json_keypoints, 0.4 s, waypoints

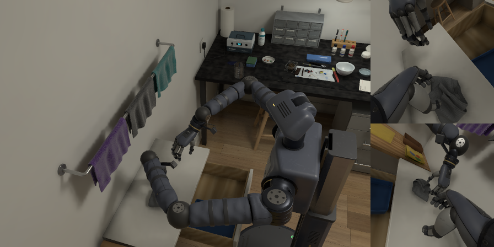R 520 -90 252, 9 15 -99, 52 84 17, 59, tips 15 10 125, 21 84 125, 4 84 125, -13 85 122, -27 87 109. L 588 68 209, -3 28 -96, -11 95 28, 48, tips 15 -16 125, 21 -78 125, 4 -79 125, -13 -79 122, -28 -81 109. Base. Camera 104 915 1458, 27 -68 -68, -95 -32 -6
{"right": {"points": [509.6, -107.4, 369.9, 499.8, -123.3, 244.9, 540.8, -56.6, 258.4], "thumb": [14.6, 9.7, 124.7], "index": [20.9, 84.0, 125.4], "middle": [4.0, 84.2, 125.2], "ring": [-12.8, 84.6, 121.7], "little": [-27.3, 87.3, 109.4]}, "left": {"points": [591.7, 34.5, 323.8, 583.7, 100.3, 218.1, 591.4, 35.4, 199.0], "thumb": [15.1, -15.5, 124.6], "index": [20.9, -78.4, 125.4], "middle": [4.1, -78.8, 125.2], "ring": [-12.7, -79.0, 121.8], "little": [-27.8, -81.1, 109.4]}, "base": [0.0, 0.0, 0.000]}

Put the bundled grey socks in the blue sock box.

{"right": {"points": [509.5, -107.2, 369.9, 499.7, -123.3, 244.9, 540.9, -56.4, 258.5], "thumb": [14.7, 10.1, 124.6], "index": [20.9, 83.5, 125.4], "middle": [4.1, 84.4, 125.2], "ring": [-12.8, 84.1, 121.7], "little": [-27.3, 87.2, 109.4]}, "left": {"points": [584.2, 63.6, 346.5, 584.0, 117.8, 231.4, 582.8, 34.0, 222.8], "thumb": [15.0, -8.3, 124.6], "index": [21.0, -84.9, 125.5], "middle": [4.1, -85.4, 125.2], "ring": [-12.7, -85.5, 121.9], "little": [-27.9, -87.9, 109.5]}}
